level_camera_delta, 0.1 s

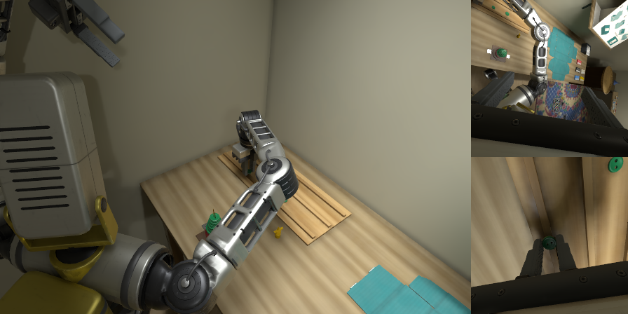R 47 712 776, 0 100 0, 82 0 58, 22. L -202 174 486, 68 70 -20, 42 -59 -69, 110. Base. Camera 754, 0 64 77, 100 0 0

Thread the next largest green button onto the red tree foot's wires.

R492468480500488500494 L500500500
